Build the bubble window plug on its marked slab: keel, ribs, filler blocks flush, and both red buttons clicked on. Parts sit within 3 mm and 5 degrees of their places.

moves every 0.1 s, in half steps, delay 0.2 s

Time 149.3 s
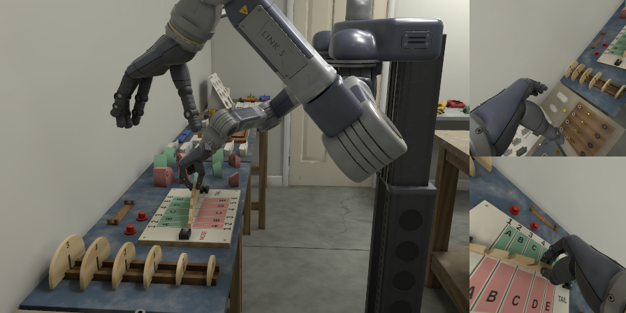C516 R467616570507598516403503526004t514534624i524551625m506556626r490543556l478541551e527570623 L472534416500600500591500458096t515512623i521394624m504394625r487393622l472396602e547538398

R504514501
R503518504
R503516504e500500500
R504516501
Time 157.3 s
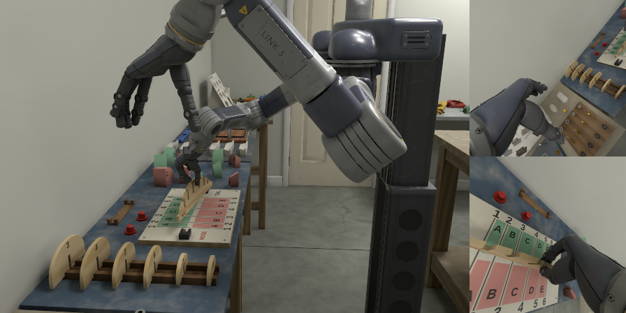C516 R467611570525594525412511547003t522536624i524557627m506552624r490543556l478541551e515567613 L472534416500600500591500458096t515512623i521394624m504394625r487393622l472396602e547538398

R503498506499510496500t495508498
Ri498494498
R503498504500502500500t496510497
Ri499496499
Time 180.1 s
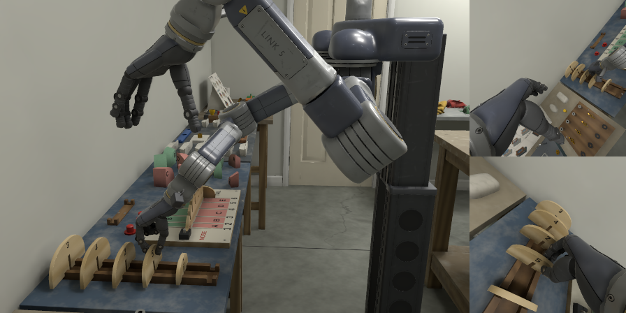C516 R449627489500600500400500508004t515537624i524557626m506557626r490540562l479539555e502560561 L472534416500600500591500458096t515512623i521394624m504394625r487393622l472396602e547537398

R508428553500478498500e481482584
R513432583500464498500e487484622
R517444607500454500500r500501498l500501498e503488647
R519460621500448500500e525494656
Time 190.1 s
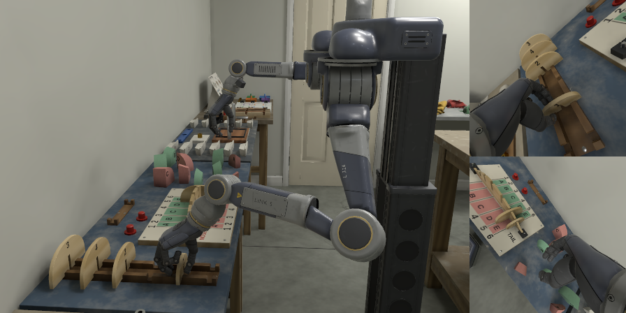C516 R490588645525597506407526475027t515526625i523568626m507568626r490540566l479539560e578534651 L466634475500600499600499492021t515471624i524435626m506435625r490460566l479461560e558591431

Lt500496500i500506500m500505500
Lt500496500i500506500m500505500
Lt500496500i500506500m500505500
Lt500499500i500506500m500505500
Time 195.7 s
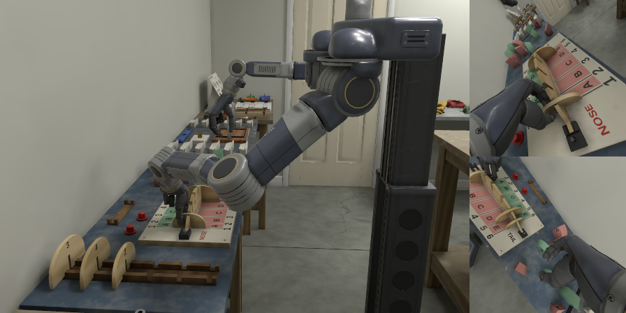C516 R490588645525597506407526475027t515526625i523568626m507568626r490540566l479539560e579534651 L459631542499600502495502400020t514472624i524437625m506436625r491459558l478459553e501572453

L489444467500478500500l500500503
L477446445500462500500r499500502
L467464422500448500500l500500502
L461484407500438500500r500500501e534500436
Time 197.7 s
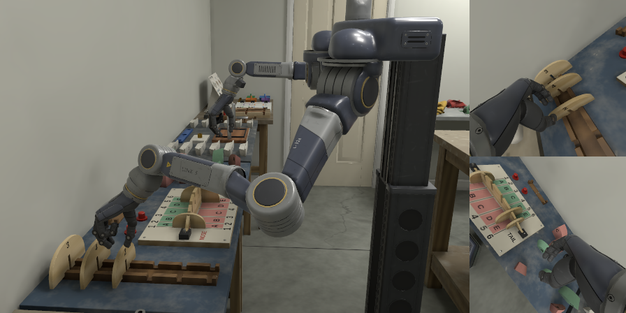C516 R490588645525597506407526475027t515526625i523568626m507568626r490540566l479539560e579534651 L431618478500600499600500492026t515474624i524433625m506433625r490460566l479461559e519574428

L502508498
L502518498
L502532500
L502542500
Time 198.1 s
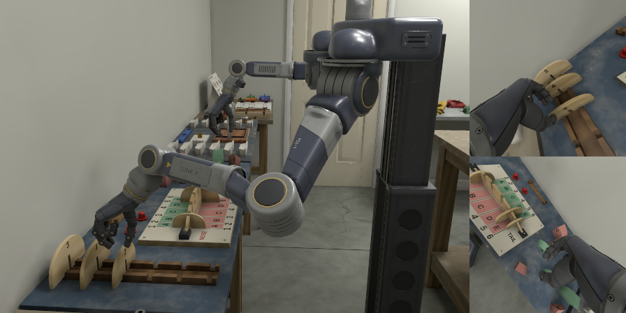C516 R490588645525597506407526475027t515526625i523568626m507568626r490540566l479539560e579534651 L431619478500600499600500492026t515474624i524433625m506433625r490460566l479461559e520575428

L502536500
L502524498502500502500
L502510498
hold
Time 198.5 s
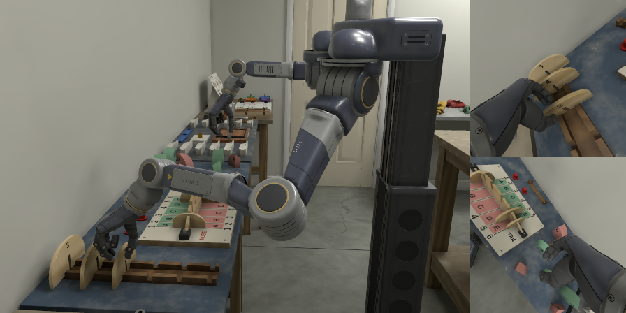C516 R490588645525597506407526475027t515526625i523568626m507568626r490540566l479539560e579534651 L431627478500600499600500491026t515474624i524433625m506433625r490460566l479461559e521578430

hold
Lt500495500i500505500m500505500
hold
Lt500495500i500505500m500505500
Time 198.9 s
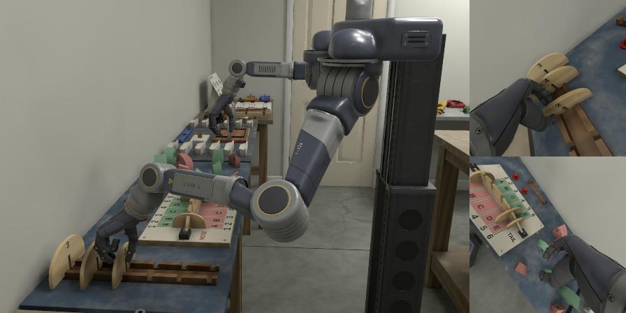C516 R490588645525597506407526475027t515526625i523568626m507568626r490540566l479539560e579534651 L431628478500600500600500491026t515474624i524433625m506433625r490460566l479461559e522578430

Lt500496500i500505500m500505500
Lt500496500i500505500m500505500
Lt500496500i500506500m500505500
Lt500496500i500506500m500505500
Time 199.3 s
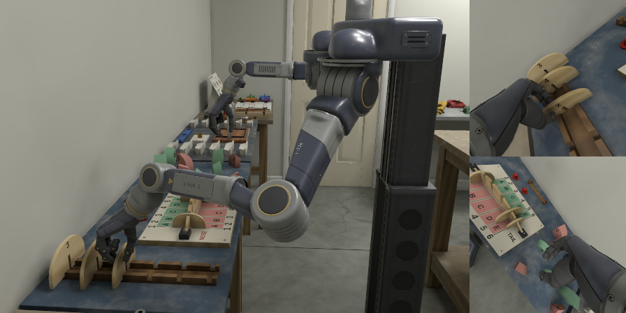C516 R490588645525597506407526475027t515526625i523568626m507568626r490540566l479539560e579534651 L431628478500600500600500492013t515468624i524440626m506440625r490460566l479461559e522578430

Lt500496500i500506500m500505500
Lt500499500i500502500m500501500
Lt500494498i499503499m500501499
Lt501489497i498504498m500503498r500500497l500500498
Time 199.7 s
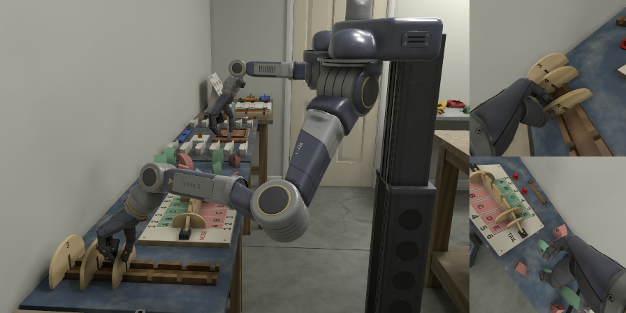C516 R490588645525597506407526475027t515526625i523568626m507568626r490540566l479539560e579534651 L431628478500600500600500492006t515466625i524445626m506445626r490460566l479461559e522578430

Lt501487495i498506497m499505497
L502494500t501488496r500500497l501500497
L502486500t501487496i499507497m499506497r500500497e491488495
L502470500m500506498l501500498
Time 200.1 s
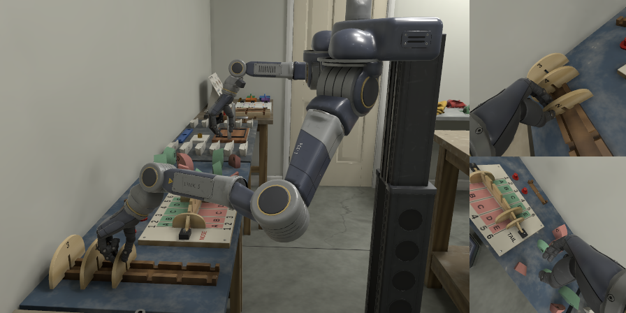C516 R490588645525597506407526475027t515526625i523568626m507568626r490540566l479539560e579534651 L431628478500600500600500492005t515464624i524445626m506444625r490460563l479460558e522578430

L504456501500502500500r500500497l500500498
L511452519500514500500
L519460544500530500500r500500497l500500498
L530472572500546500500
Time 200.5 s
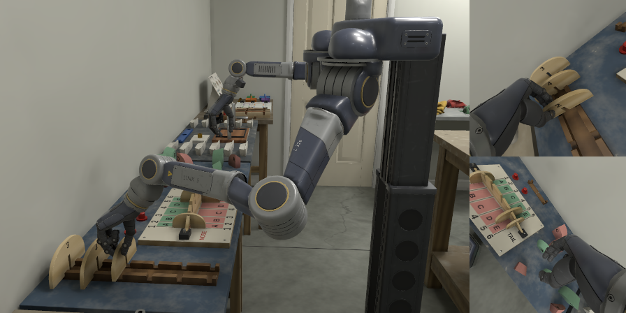C516 R490588645525597507407526475027t515526625i523568626m507568626r490540566l479539560e579534651 L431621479500600500599500490004t515464624i524445625m506445625r491460560l479460555e520575428

L541480595500560500500r499499498l500499498e474480504
L545482608500568500500e465476510
L548482610500570500500e458476519
L548482612500570500500r500499499l500499499e454476530
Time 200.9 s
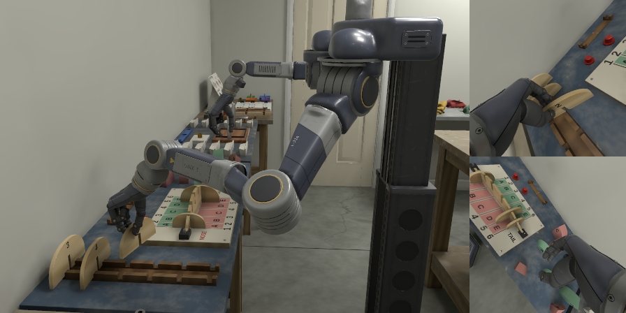C516 R490588645525597507407526475027t515526625i523568626m507568626r490540566l479539560e579534651 L439615500500600499585500448004t515464624i524445625m506445626r490459558l479460553e515571429

L546482610502570500500e450478542
L548482610502570498500e448478553
L548482610500570500500r500499499l500499499e446478565
L545482608500568500500e449480577
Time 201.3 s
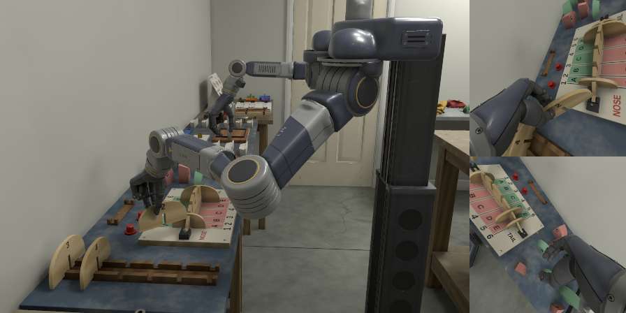C516 R490588645525597507407526475027t515526625i523568626m507568626r490540566l479539560e579534651 L449611524500600499547499412004t515464624i524445625m506445626r490458557l478459552e504566437

L545482602502566500500e455482584
L537484583502554500500e465484574
L525490555502536500500e478488554
L514494526502518500500
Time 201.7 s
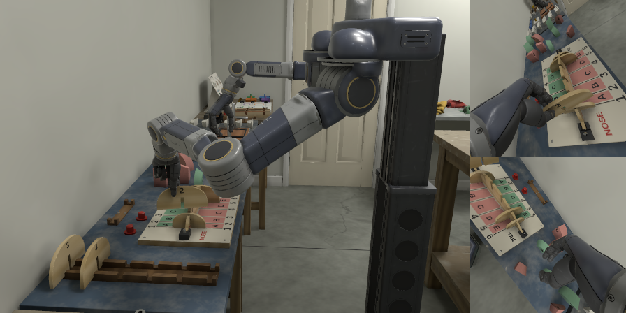C516 R490588645525597506407526475027t515526625i523568626m507568626r490540566l479539560e579534651 L457608545500600499504499400004t515464624i524445625m506445626r490458556l478458551e494561454

L507496509500508500500
hold
hold
hold
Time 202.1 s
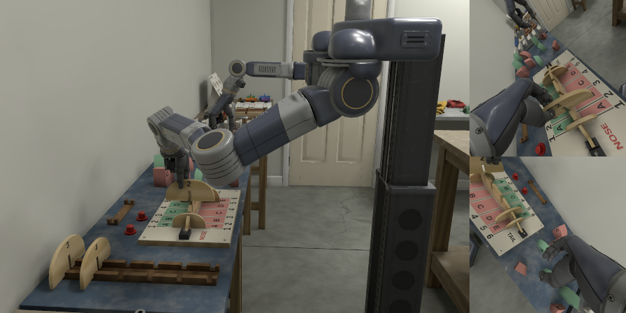C516 R490588645525597507407526475027t515526625i523568626m507568626r490540566l479539560e579534651 L460607551500600499491499400004t515464624i524445625m506445626r490458556l478458551e493560458

hold
L502502498502498502500
L504504497504496501500
L503510495504496501500
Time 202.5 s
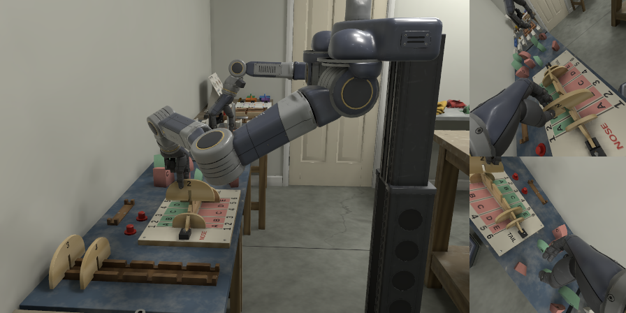C516 R490588645525597506407526475027t515526625i523568626m507568626r490540566l479539560e579534651 L460607551500600499491499400004t515464624i524445625m506445626r490458556l478458551e493561458

L503518495504498501500
L502528498
L502534498
L502538500
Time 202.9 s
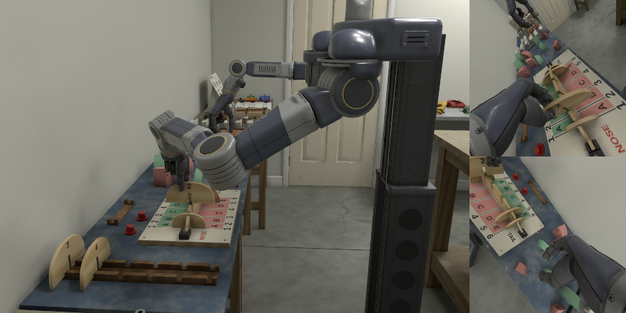C516 R490588645525597506407526475027t515526625i523568626m507568626r490540566l479539560e579534651 L460611551499600503494502400004t515464624i524445625m506445626r490458556l478458551e495564457

L502540500
L504538497t502487496i498507498m499507496r500499500
L502534498
L502528498
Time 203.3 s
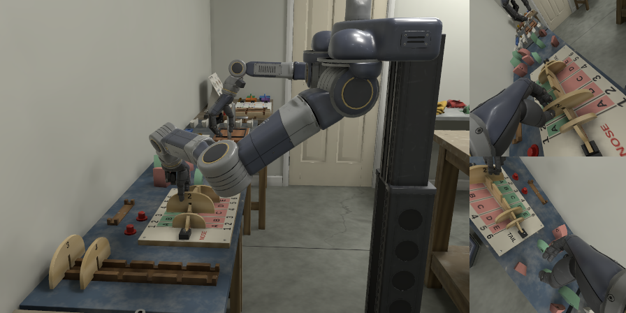C516 R490588645525597506407526475027t515526625i523568626m507568626r490540566l479539560e579534651 L460619551499600502493502400004t515464624i524445625m506445626r490458556l478458551e497568458

L502520498e504504501
L502512498
L502506498
hold
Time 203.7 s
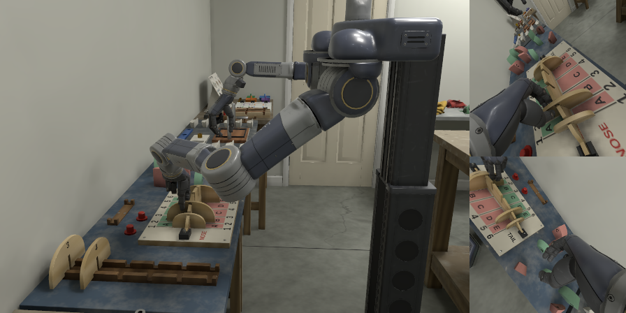C516 R490588645525597506407526475027t515526625i523568626m507568626r490540566l479539560e579534651 L460625551499600502494502400004t515464625i524445626m506445625r490457556l478458551e498570459

L502502498
hold
hold
L502500498t501493498i500503499m500503499
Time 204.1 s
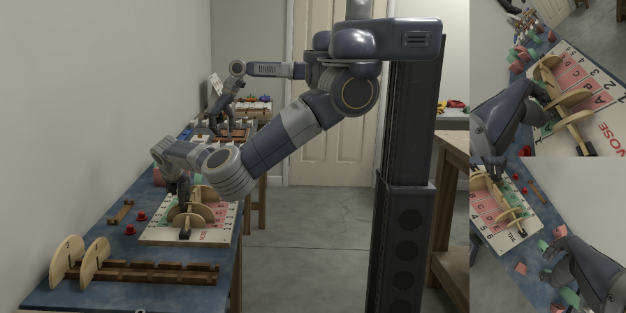C516 R490588645525597506407526475027t515526625i523568626m507568626r490540566l479539560e579534651 L460625551499600503494503400004t515465625i524445626m506445625r490457556l478458551e498570459

Lt500499500i500501500m500501500
Lt500502500i500498500m500499500
Lt500503500i499497500m500497500
Lt500503500i500496500m500496500
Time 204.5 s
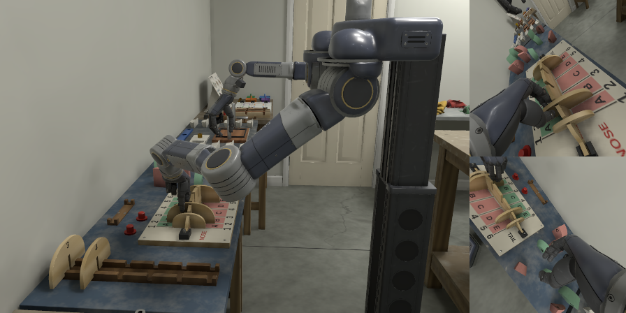C516 R490588645525597506407526475027t515526625i523568626m507568626r490540566l479539560e579534651 L460625551499600503494502400006t515466625i524445626m506445625r490457556l478458551e498570459

L502498498t500507500i500490500m500492500r500501502l500501501
L504490497t500505500m500492500r500500504l501502504
L502480498r500501504l500501503
L497462494500496500500r500503504l501502505
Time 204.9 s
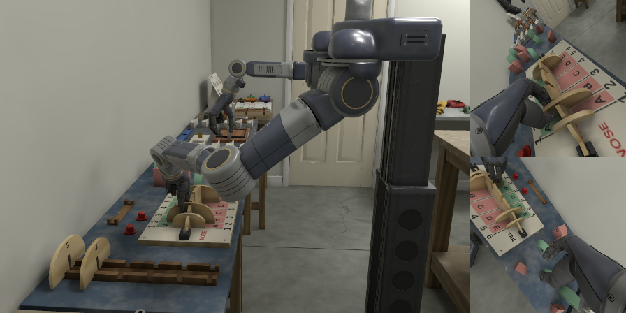C516 R490588645525597506407526475027t515526625i523568626m507568626r490540566l479539560e579534651 L460625551499600502493502400021t515472625i524436626m506437625r490458558l478459552e498570459

L492446485502490500500r500503504l500500503
L472442464502478502500r500502504l500500503e495478466
L450450443502466500500r500500502l500500502e499478456
L433470423502454500500t500499500r500500502e508488450
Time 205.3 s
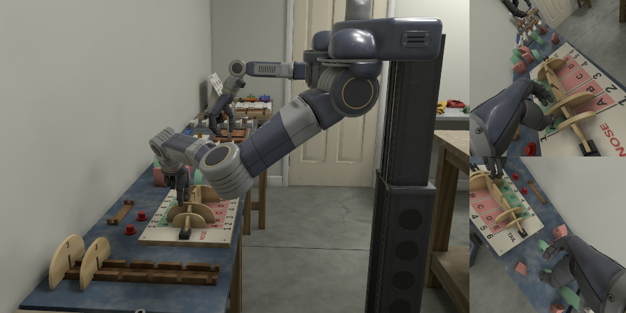C516 R490588645525597506407526475027t515526625i523568626m507568626r490540566l479539560e579534651 L458616549499600503499503400024t515473625i524434626m506434625r490460563l478460557e497566454

L423490413502446500500r500499502l501501502e518500451
L419500410504444501500e520502458
L419504410504442501500e519502465
L419506408502442502500e514500473
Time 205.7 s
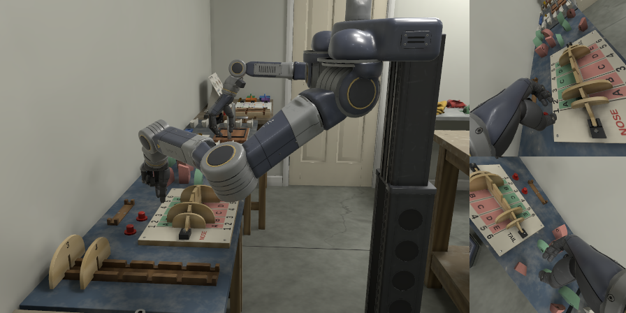C516 R490588645525597506407526475027t515526625i523568626m507568626r490540566l479539560e579534651 L440611530497600505539505408023t515472625i524434626m506434625r490460566l479461559e500565444

L419506410502442502500e509498480
L419506410502442502500
L419506410500444502500
L419504408501444504500
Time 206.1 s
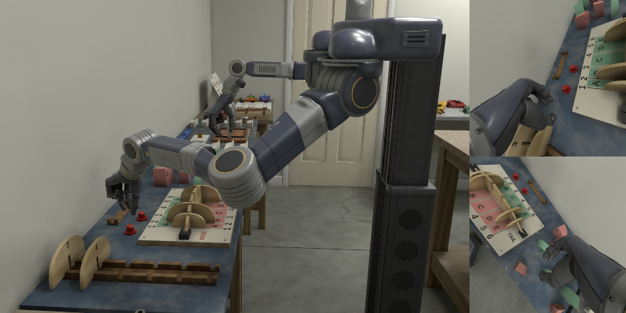C516 R490588645525597506407526475027t515526625i523568626m507568626r490540566l479539560e579534651 L424613513495600505571507430023t515472625i524434626m506434625r490460566l479461560e503565439

L419504410501442504500
L421504413501444504500e480482517
L429504422501450504500e475478522
L449502443500462502500
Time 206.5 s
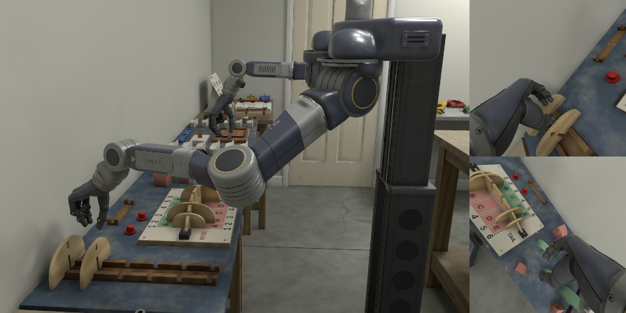C516 R490588645525597506407526475027t515526625i523568626m507568626r490540566l479539560e579534651 L406614493492600503594509467023t515472625i524434626m506434625r490460566l479461560e500563440

L470500466500476502500
L487498484
L497498494498496502500
hold
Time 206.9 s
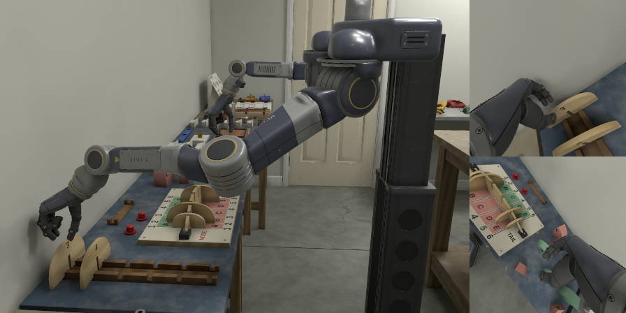C516 R490588645525597506407526475027t515526625i523568626m507568626r490540566l479539560e579534651 L395615482490599502599510491023t515472625i524434626m506434625r490460566l479461560e497560444

hold
hold
L502508498
L502518498
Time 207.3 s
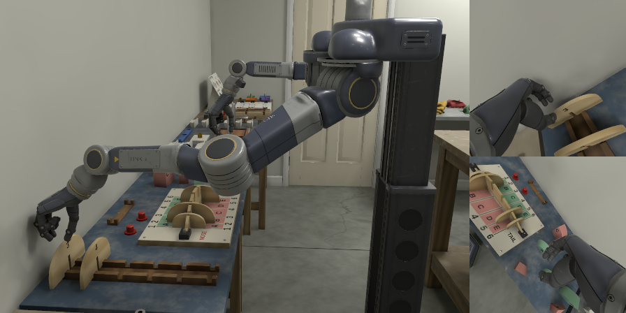C516 R490588645525597506407526475027t515526625i523568626m507568626r490540566l479539560e579534651 L395615481489599501599511492023t515472625i524434626m506434625r490460566l479461560e497560444

L502532498
L502540498
L502536498
L502522498
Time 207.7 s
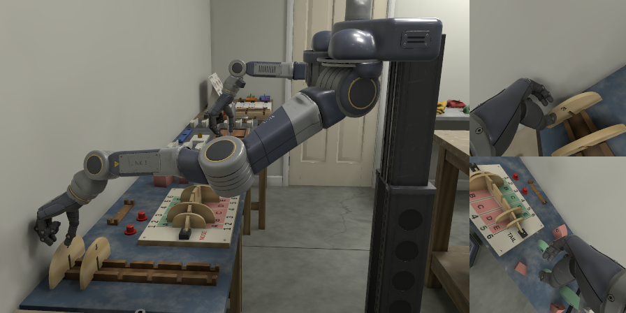C516 R490588645525597506407526475027t515526625i523568626m507568626r490540566l479539560e579534651 L395620481489599501599511492023t515472625i524434626m506434625r490460566l479461560e498563446

L502510500
hold
hold
L504498497
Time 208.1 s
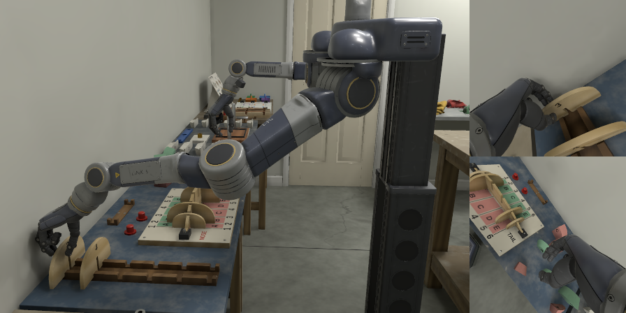C516 R490588645525597506407526475027t515526625i523568626m507568626r490540566l479539560e579534651 L394625481489599501599511492023t515472625i524434626m506434625r490460566l479461560e498564448

Lt500495500i500506500m500504500
Lt500494500i500507500m500505500
Lt500494500i500507499m500505500
Lt500494500i500508499m500505500
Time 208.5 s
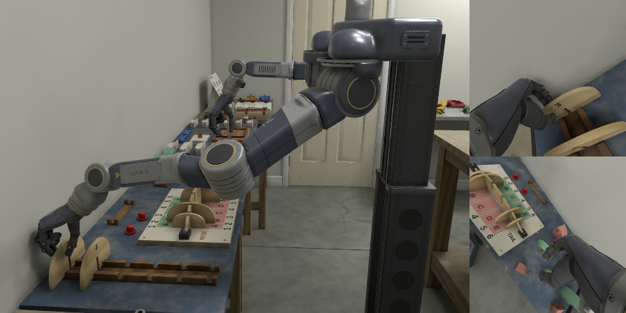C516 R490588645525597506407526475027t515526625i523568626m507568626r490540566l479539560e579534651 L395625481489599501599511492018t515470625i524436626m506436625r490460566l479461560e498564447

Lt500495500m500505500
Lt500494500i500505500m500505500
Lt500499499i500500499m500505500
Lt500496498i499502499m500501499
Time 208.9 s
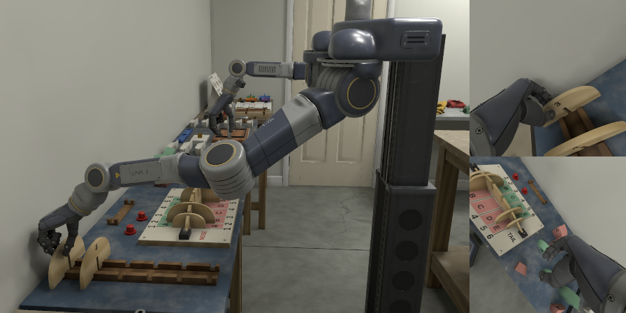C516 R490588645525597506407526475027t515526625i523568626m507568626r490540566l479539560e579534651 L395625481489599501599511492006t515465625i524444626m506443626r490460566l479461560e498564447

Lt500491497i499504498m500502498r500500499l500500499
Lt501486496i499506499m500503498r500500497l500500497
L502496500t501485496i499507498m500505498
L504488499r500500497l501500497
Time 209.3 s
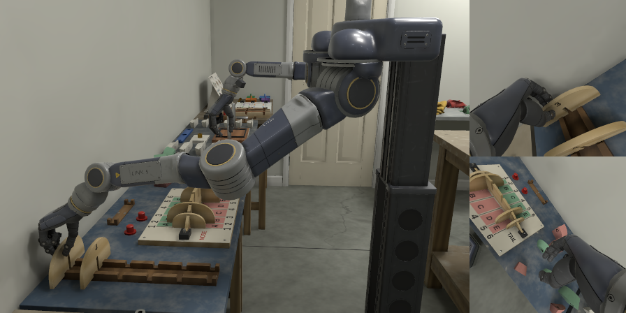C516 R490588645525597506407526475027t515526625i523568626m507568626r490540566l479539560e579534651 L395625481489599501599511492005t515463625i524444626m506443625r490460565l479461558e498564447

L504476499t501487496i498508497m500506497r500500497l501499498
L504460499500502500500l501499498
L509444505500504500500r500500497l500500498e495478483
L524436525500514500500
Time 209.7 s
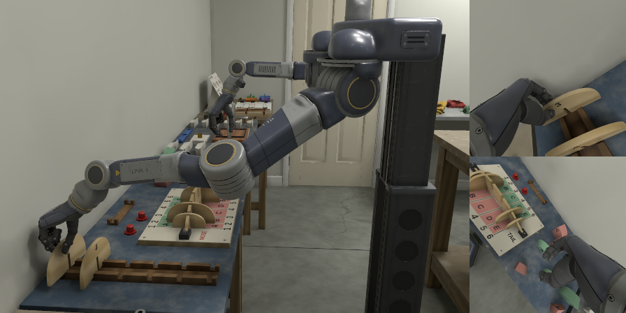C516 R490588645525597506407526475027t515526625i523568626m507568626r490540566l479539560e579534651 L395621482489599501599511492004t515463625i524444626m507443625r491460562l479460555e498563446

L542440548502528500500r499500497l500500498
L560454570502540500500
L574470583500548500500e511504482
L579480593500552500500t502487496r500499498l500499498e508504489
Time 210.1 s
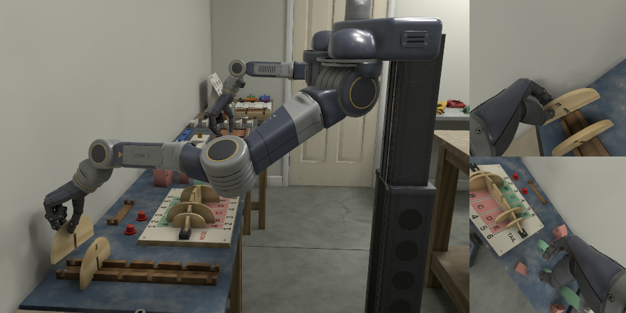C516 R490588645525597506407526475027t515526625i523568626m507568626r490540566l479539560e579534651 L401609489489599503597511477004t515463625i524444626m507443625r490460559l479460553e500561440

L579484593500554498500
L577484593502554498500
L577482593502552500500r500498499l500499499
L579482591502552500500e489498518
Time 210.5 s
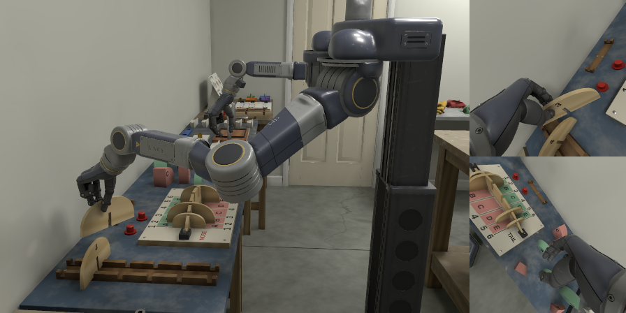C516 R490588645525597506407526475027t515526625i523568626m507568626r490540566l479539560e579534651 L420604512492599506577510438004t515463625i524444626m507443625r490459556l478459551e501562439

L579482593500552500500e484492525
L577482591500552500500e479494536
L577484591502552498500e479496544
L577484591502552498500e476494552
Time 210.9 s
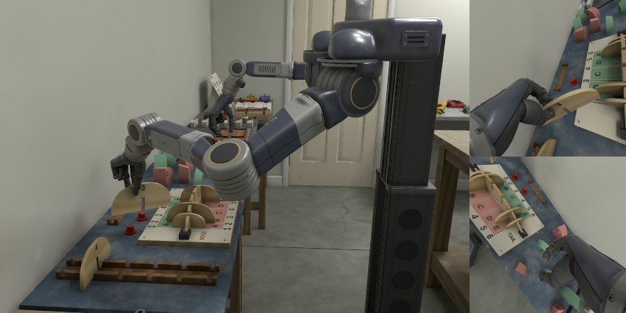C516 R490588645525597507407526475027t515526625i523568626m507568626r490540566l479539560e579534651 L435601530494599508552510415004t515463625i524444626m507443625r490458556l478458550e498561444

L577484591500552500500e477492558
L575494587500550500500e480494564
L567504578502546500500e484498563
L550510557502532500500
